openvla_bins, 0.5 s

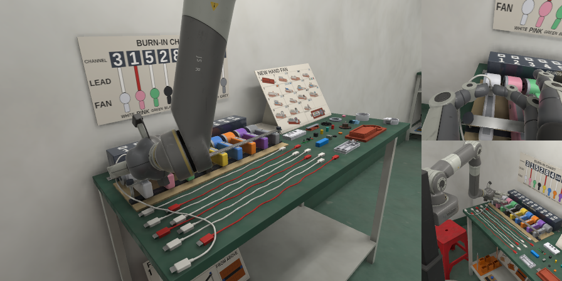R -205 58 647, -59 14 80, 73 -32 60, 5, tips 0 -17 159, 30 95 177, 0 11 160, -30 95 176. Base. Camera 341, -7 -94 -33

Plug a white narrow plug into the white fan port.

128 129 129 96 142 102 0 128 125 130 128 127 128 128 133 131 128 128 129 128 128 128
